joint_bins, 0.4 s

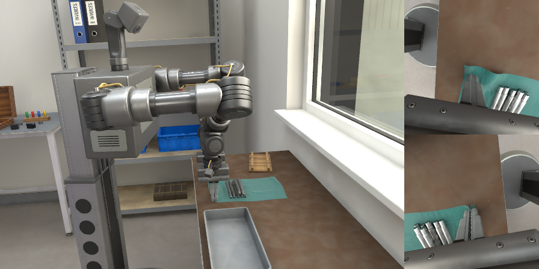R joints 95 4 -120 121 -61 -10 105, 367 -69 13, 0 1 -100, -99 -14 0, 2. L joints 96 2 -121 123 -60 -11 124, 349 69 13, 0 0 -100, 99 13 0, 0. Torso joints 707. Base. Camera 447 -1153 581, -10 95 -29, 99 9 -5

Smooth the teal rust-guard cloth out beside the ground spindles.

128 128 128 128 128 128 129 2 131 128 130 131 127 130 131 3 128 128 128 128
